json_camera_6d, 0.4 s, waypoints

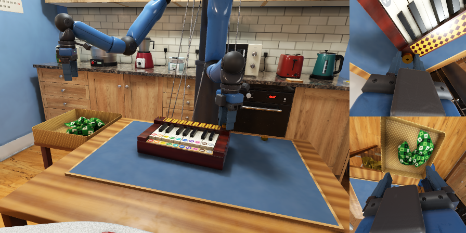R -471 -184 998, -3 94 34, -15 -34 93, 94. L 190 29 810, -3 94 33, -44 -31 85, 35. Base. Camera 401, 3 -94 -33
{"right": {"position": [-0.471, -0.184, 0.998], "rotation": [-0.988, 0.025, -0.150, -0.150, -0.337, 0.930], "gripper": 0.094}, "left": {"position": [0.190, 0.029, 0.810], "rotation": [-0.900, 0.118, -0.420, -0.435, -0.310, 0.845], "gripper": 0.035}, "base": [0.000, 0.000, 0.000]}

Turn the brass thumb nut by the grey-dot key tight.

{"right": {"position": [-0.471, -0.184, 0.998], "rotation": [-0.988, 0.025, -0.150, -0.150, -0.337, 0.930], "gripper": 0.094}, "left": {"position": [0.190, 0.028, 0.810], "rotation": [-0.192, 0.321, -0.928, -0.981, -0.089, 0.172], "gripper": 0.035}, "base": [-0.001, 0.000, 0.000]}
